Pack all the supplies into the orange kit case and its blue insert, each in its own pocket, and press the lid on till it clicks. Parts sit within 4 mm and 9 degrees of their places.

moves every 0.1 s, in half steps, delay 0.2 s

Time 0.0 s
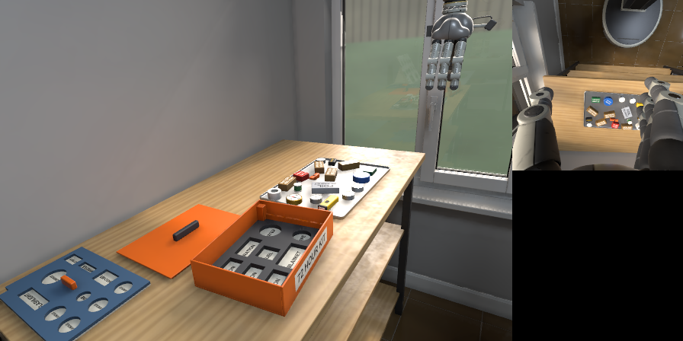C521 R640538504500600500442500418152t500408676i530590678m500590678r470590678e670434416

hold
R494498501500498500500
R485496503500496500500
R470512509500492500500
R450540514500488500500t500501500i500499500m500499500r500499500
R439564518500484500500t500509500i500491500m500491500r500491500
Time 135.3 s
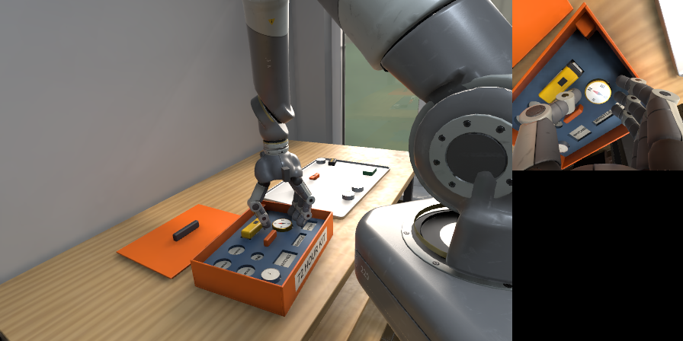C521 R507604435501600501595499530058t500458676i530540678m500540678r470539678e511457373

R469476488504472488500
R468482489506472489500
R468486489506472489500
R470490489506472489500
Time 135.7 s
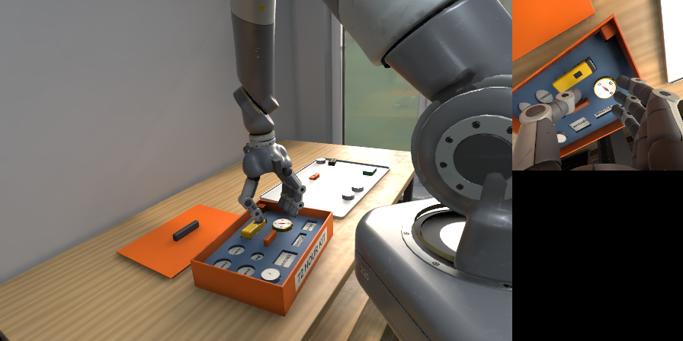C521 R501598433508600505587491548058t500458676i530540678m500540678r470539678e508454366

R470492489506470489500
R470492489508470491500
R469494488509472492500
R472498487508474493500
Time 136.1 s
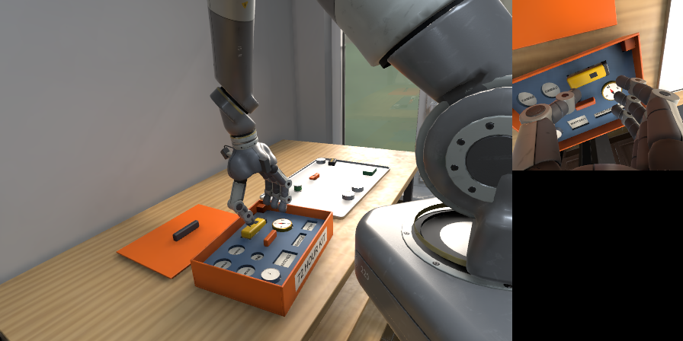C521 R495596431513598512573482566058t500458676i530539678m500540678r470539678e503454359

R475504490508476493500
R481508492505482494500
R489506494503490497500
R497504500
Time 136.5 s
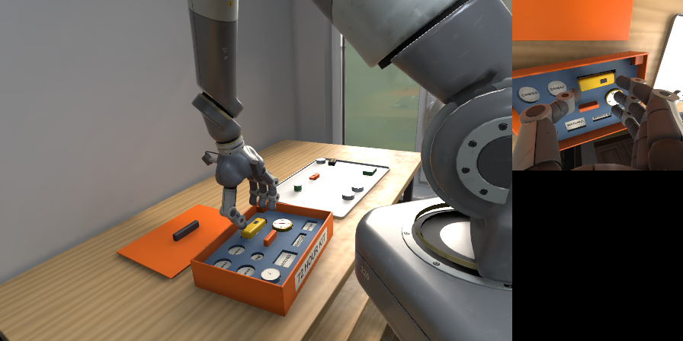C521 R489596428516597520559475577058t500458676i530539678m500540678r470539678e499454354

hold
hold
hold
hold
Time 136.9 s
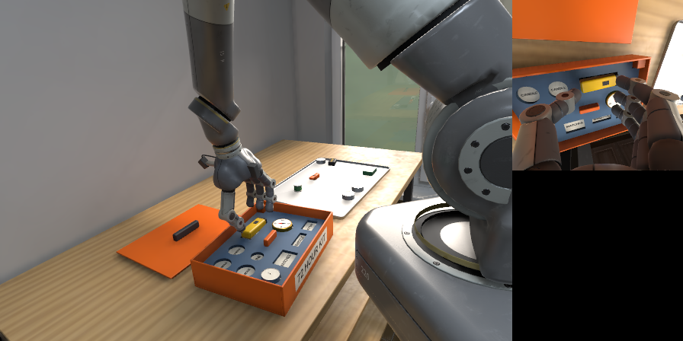C521 R489597429515597521558474578058t500458676i530539678m500540678r470539678e498455354

hold
R501508498
R500516497
R498522499
R499524502
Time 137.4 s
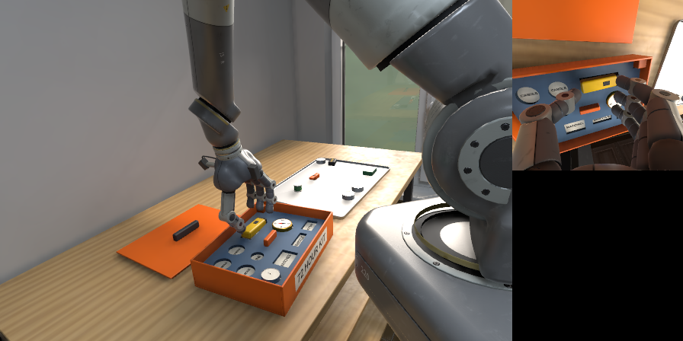C521 R489599428516597521558474577058t500458676i530539678m500540678r470539678e497455354

R500520500
R500512500
R502506501
R502502504
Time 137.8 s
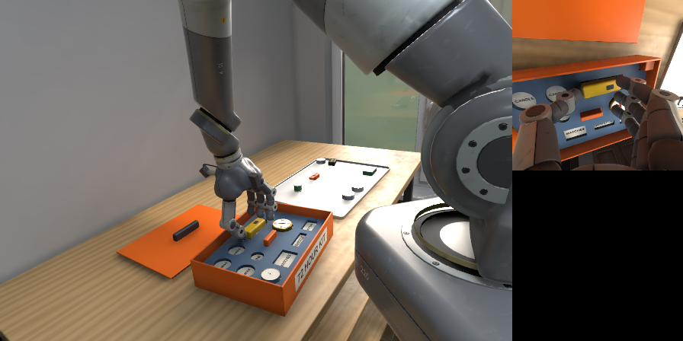C521 R489603428516597521558474577058t500458676i530539678m500540678r470539678e495458356

R502500507
R502498507
hold
hold
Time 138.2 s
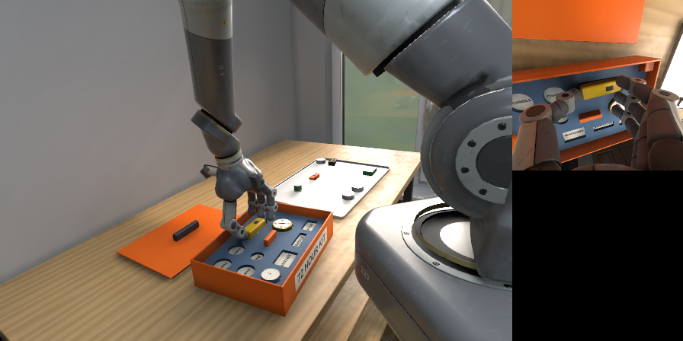C521 R489603429515597521558474577058t500458676i530539678m500540678r470539678e496458357

R498500496
R498500493
hold
R498500499
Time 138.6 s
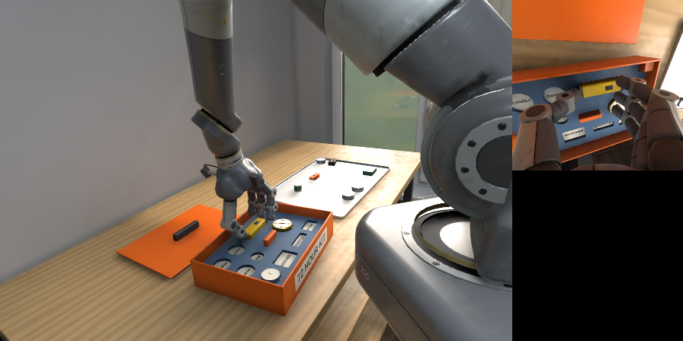C521 R489603429515597521558474577058t500458676i530539678m500540678r470539678e495458356

hold
hold
hold
R502486501
R504470508499496502500
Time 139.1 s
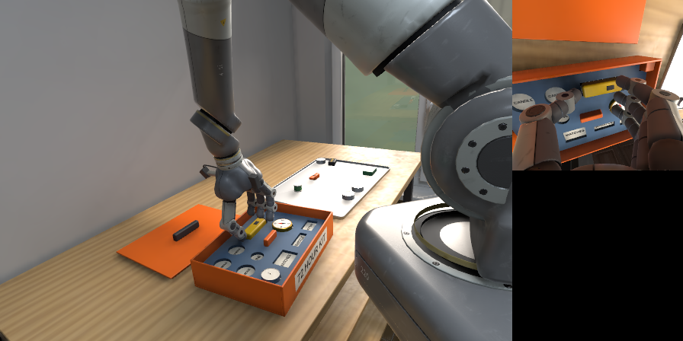C521 R489603429515597521558474577058t500458676i530539678m500540678r470539678e495458356

R514464534496488502500
R528466564495480503500t500505499i500496500m500496500r500496500
R538478587493474505500t500513499i500488500m500488500r500488500
R544490595492474504500t500512500m500488500
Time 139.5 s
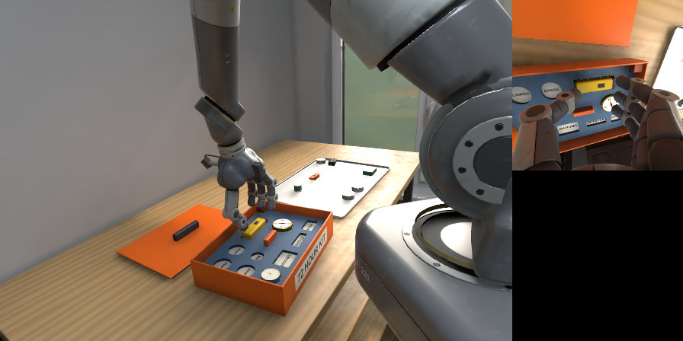C521 R492596436512597520551477583057t500459676i530539678m500539678r470538678e503455360

R547498597492474504500t500506499i500497500m500498500r500498500
R545502598492472504500t500502500i500498500m500498500r500498500
R546504599492472504500t500505499i500497500m500497500r500497500
R546506599492474504500t500511497i500493498m500493498r500493498
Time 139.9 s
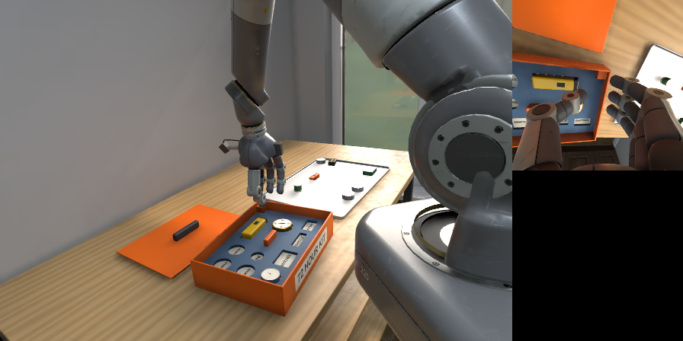C521 R502595457506599515533483593038t500469675i530530678m500531678r470530678e515459378

R545506598492474504500t500501500i500499500m500499500r500499500
R545504598492472504500m500500501e557556572
R545506598493472502500i500502501m500501501r500502501
R546508596493474502500
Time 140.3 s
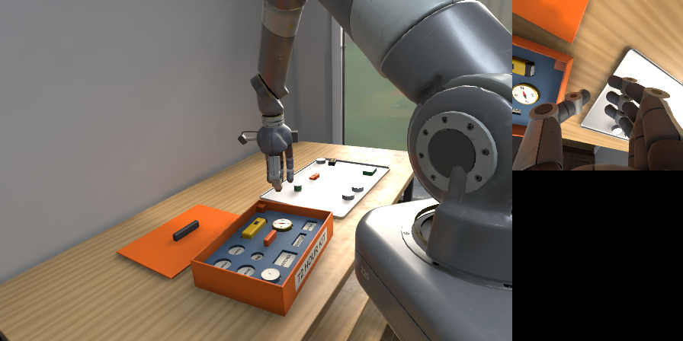C521 R512596479502600509512491599030t500473675i530527678m500527678r470527678e527470394

R538512587493476502500t500499501
R534516579494480501500
R530520568496482499500
R525526559497484500500
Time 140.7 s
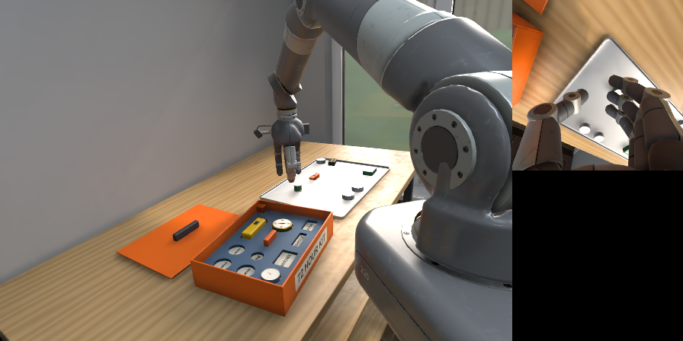C521 R521599499500600502494498600033t500471676i530527678m500527678r470527678e535490408

R519532549500486500500
R515534533500492500500
R507528516500496500500
R502516507
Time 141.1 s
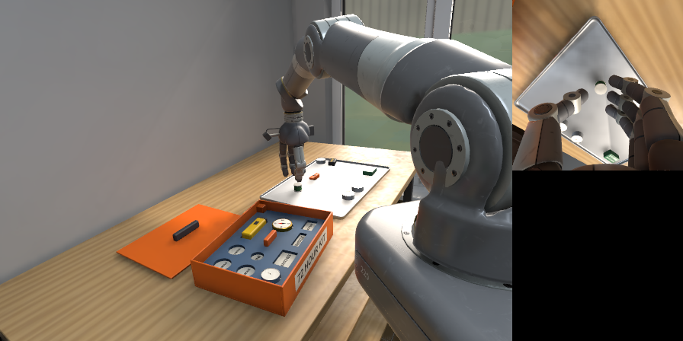C521 R526606509500600500484500599033t500471676i530527678m500527678r470527678e538511414

hold
R500502500
hold
hold
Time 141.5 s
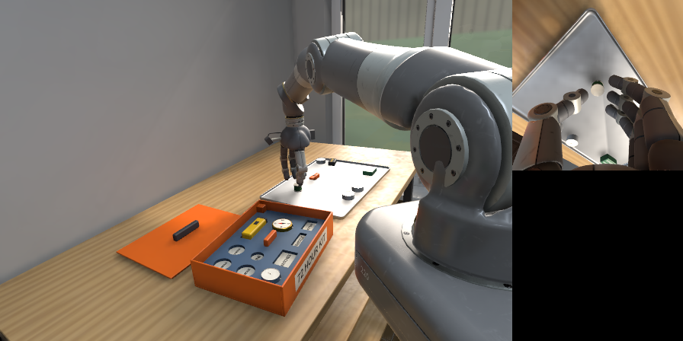C521 R527608510500600500483500599033t500471676i530527678m500527678r470527678e539514415

hold
R500508500
R500516500
R500524500
R500524500
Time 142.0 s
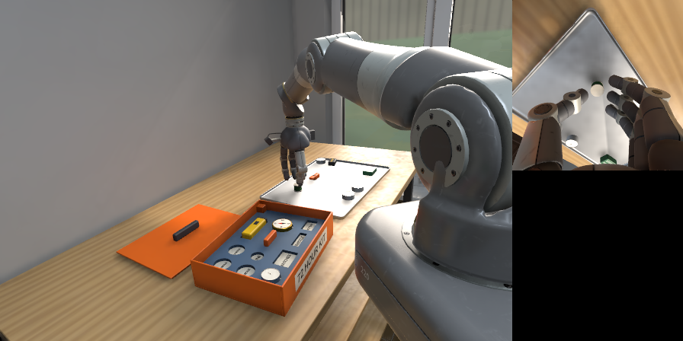C521 R526610510500600500483500599033t500471676i530527678m500527678r470527678e539515415

R500522500
R500516500
R500508500
hold
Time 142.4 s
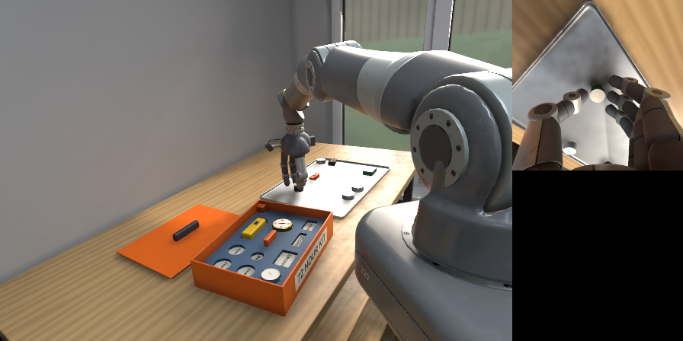C521 R526615510500600500483500599033t500471676i530527678m500527678r470527678e539519416

hold
R500502500t500505500i500496500m500495500r500496500
Ri500495500
Ri500495500r500495500
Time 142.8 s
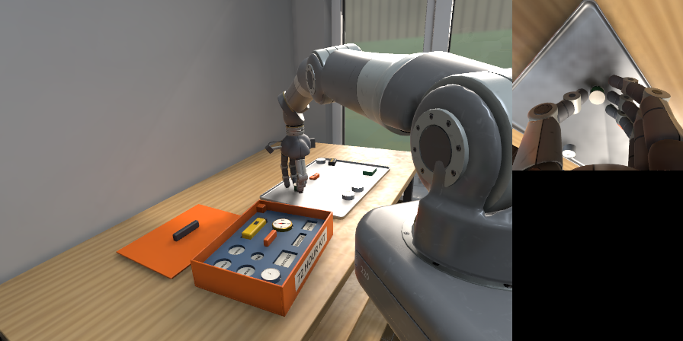C521 R526615510500600500483500599031t500472676i530527678m500526678r470526678e539519416

Rt500503499i500499500r500499500
Rt500507497i500498499m500496498r500498499
R500498497t500509497i500497499m500495498r500497499
R500484497t500506498i500498499r500498499
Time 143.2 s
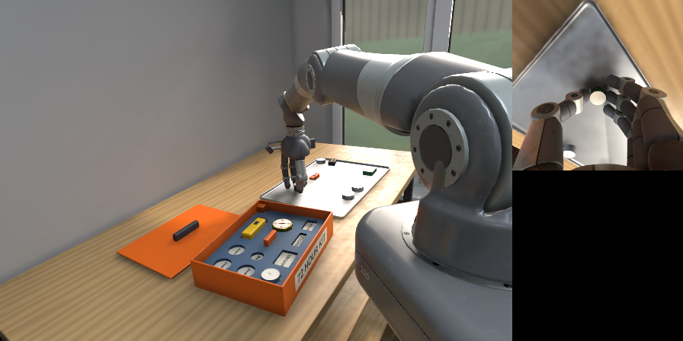C521 R526616510500600500483500599024t500476675i530522678m500524678r470522678e539519416

R498468493500498500500t500505499i500498500m500493499r500498500
R492452475500494500500i500499500m500492498
R487444456500490500500t500503499
R481446441500486500500m500494498
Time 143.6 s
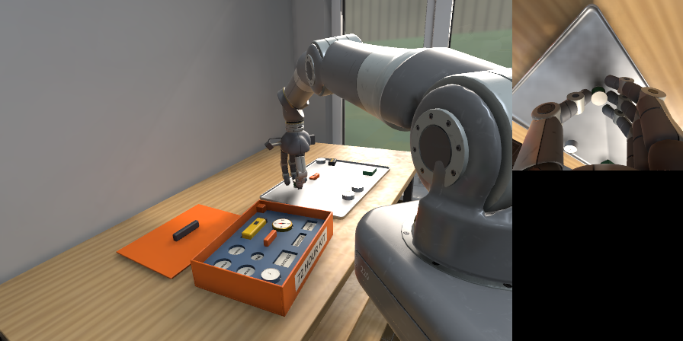C521 R526610507500600500481500598023t500478675i530520677m500525679r470520677e538509414

R478456426498482499500t500502499r500501500
R474466415498480499500t500502500
R471472405498478499500i500501500
R469478398498476499500e501416452
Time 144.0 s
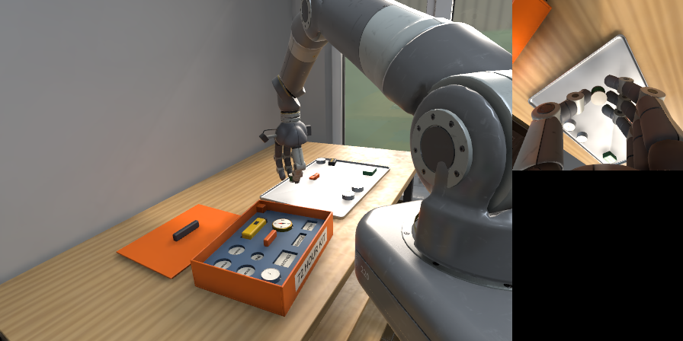C521 R521600492500600501469499595024t500477675i530520677m500524678r470520677e536484405

R469482398497474500500e503426451
R471484399497474500500m500495499e497434449
R468484400497476500500e495440449
R466484398498476499500e495446449
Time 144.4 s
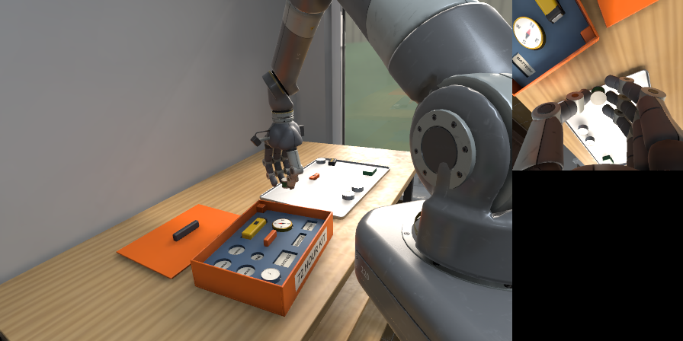C521 R513595469500600501451499587024t500476676i530521677m500524678r470521677e535466393

R469484398498476499500t500502499m500496499
R469484398497476500500
R468484400497476500500
R468484400498474499500m500495498
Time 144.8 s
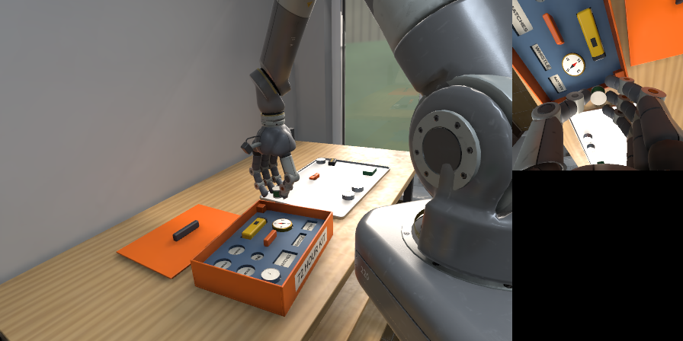C521 R506592447500600501435499576024t500476676i530521677m500524678r470521677e534454381

R468486400498474499500t500503499
R468488400497476500500
R470494401497476500500t500504499m500495499
R472504408498478499500i500499500
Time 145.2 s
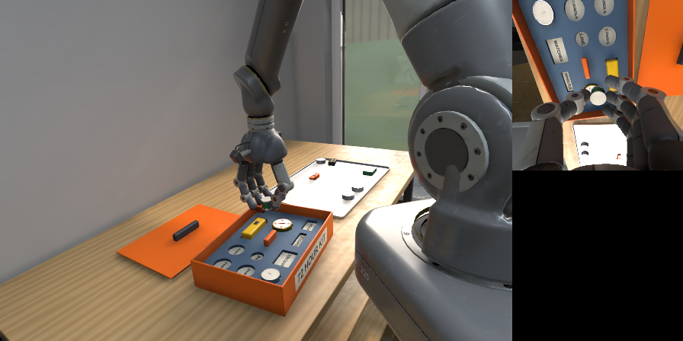C521 R498588424500600501421499562024t500476676i530521677m500523678r470521677e533445368

R476516421498482499500
R482526442498486499500
R491530467498492499500t500503499
R496524486499496502500i500501500
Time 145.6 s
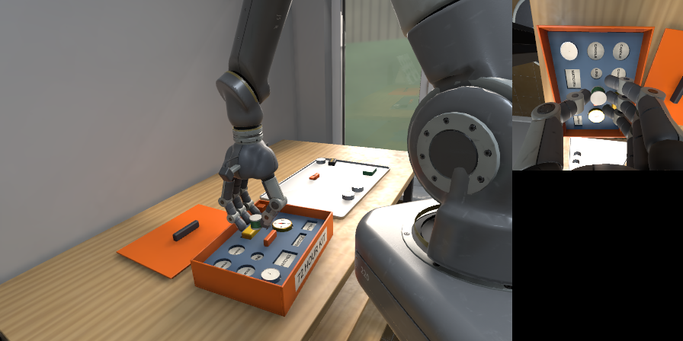C521 R493592407500600501413500550024t500477676i530520677m500524678r470521677e531442362

R498512496
R500504500t500502499
hold
hold
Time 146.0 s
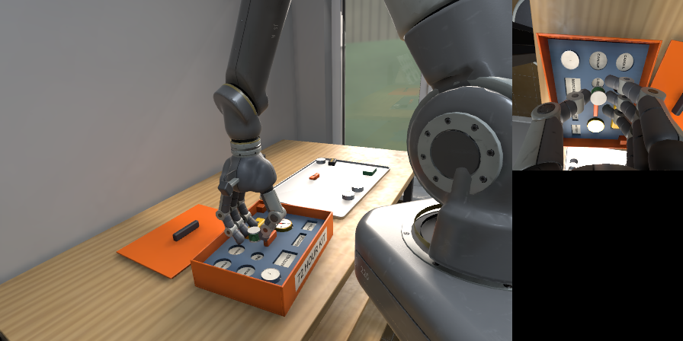C521 R492595405500600500412500548024t500476676i530521677m500524678r470521677e529444364

Rt500503499
Rt500504499i500499500
Rm500494498
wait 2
R500512500
R500528503
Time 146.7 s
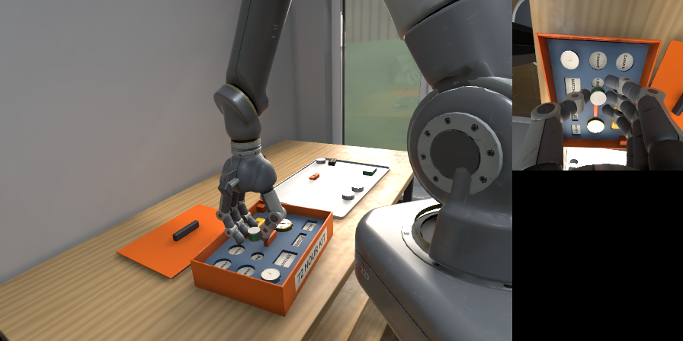C521 R492595405500600500412500548024t500476675i530520677m500523678r470521677e529444364

R500540503
R500542500
R501532498
R501520498
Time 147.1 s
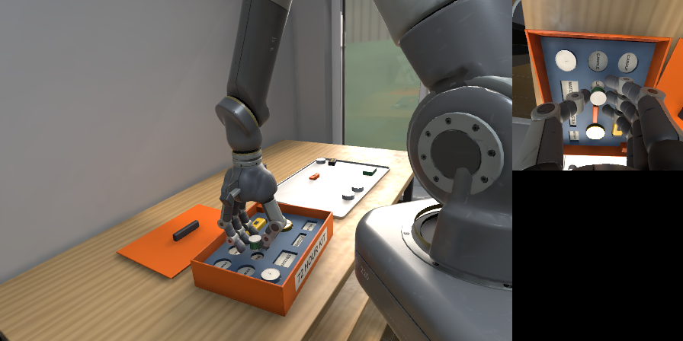C521 R492603405500600500412500548024t500476675i530520677m500523678r470521677e526448369

R500510500
hold
hold
hold
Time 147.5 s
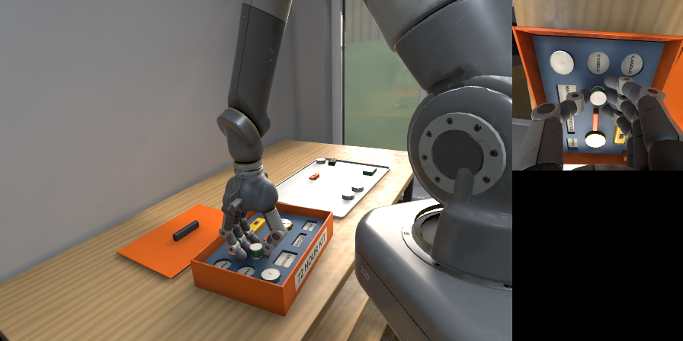C521 R492606405500600500412500548024t500476675i530520677m500523678r470521677e524450371

Rt500502500m500497499
Rt500501500m500499500
Rt500499500i500502500m500502500r500502500
Rt500497500i500503500m500503500r500503500
Rt500496500i500505500m500504500r500505500
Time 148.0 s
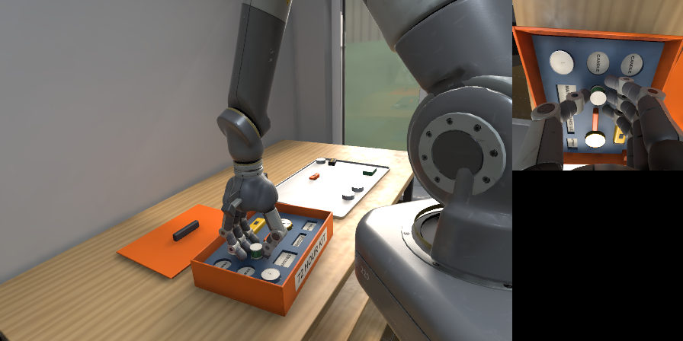C521 R492606405500600500412500548026t500476676i530520677m500525679r470521677e524450371

Rr500503500
Rt500497500i500504501m500501500r500503501
hold
hold
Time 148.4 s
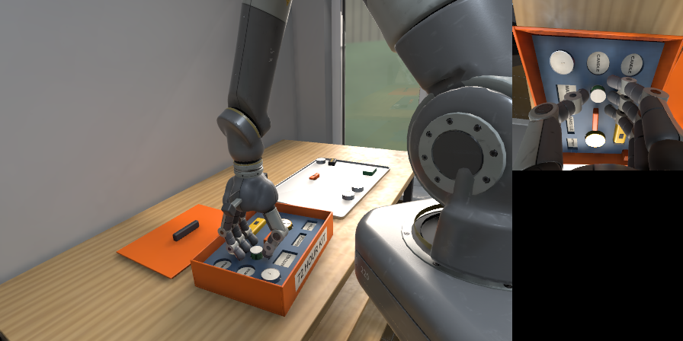C521 R492606405500600500412500548033t500471676i530526678m500528679r470526678e524450371

Ri500501500r500501500
R497494497i500501500r500501500
R493482492500498500500
R482468481500494500500
R465456464500488500500e508476465
R448452450500482500500t500495500i500505500m500504500r500505500e503476458
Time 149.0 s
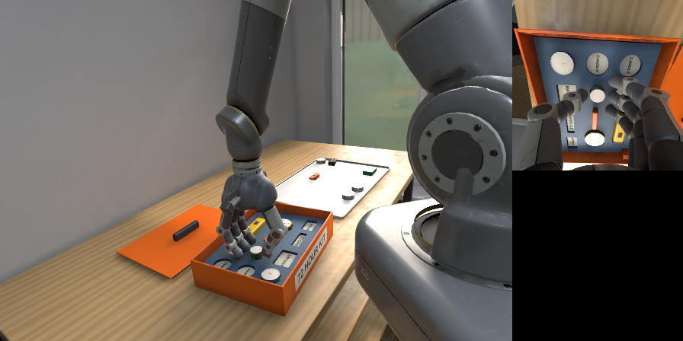C521 R491603404500600500412500547034t500471676i530527678m500528679r470527678e525447368

R438454440498480499500e495478455
R433456436498480499500e491482457
R432458435500478500500e491486460
R432462432500478500500e490490464
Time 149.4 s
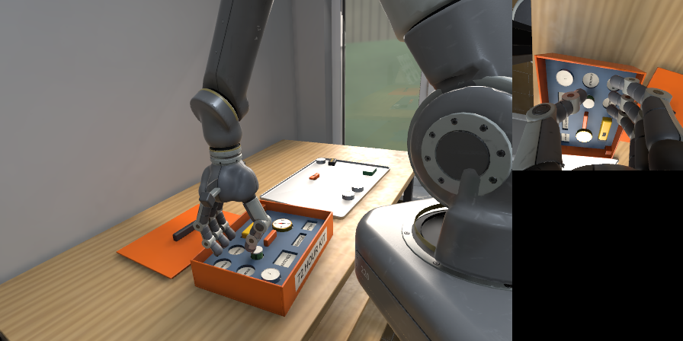C521 R479593392500600500406500535041t500467676i530531678m500531679r470531678e524442358

R432462432498478499500
R430462433498478499500
R430462433500478500500
R433464433500478500500
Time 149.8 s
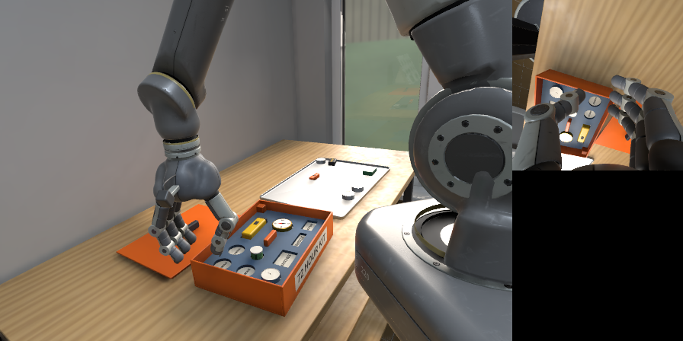C521 R463584378500600500402500518043t500466676i530532678m500532679r470532678e522440350

R435466434499480502500
R438474443499482502500
R449480451500484500500
R462490464498488499500
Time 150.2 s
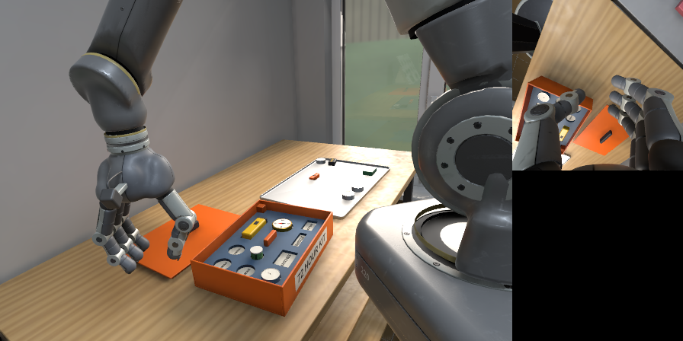C521 R448576363500600501400500502043t500466676i530532678m500532679r470532678e518440345

R478498477499492502500
R489502488499496502500
hold
hold
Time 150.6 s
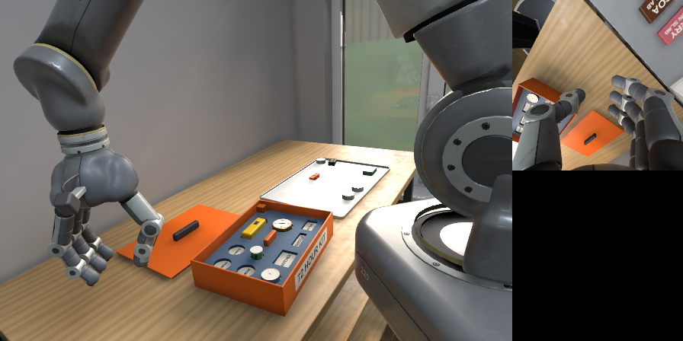C521 R441574356500600500400500494043t500466676i530532678m500532679r470532678e515441345

hold
B497500499
B489500496
R502500501 B478500489
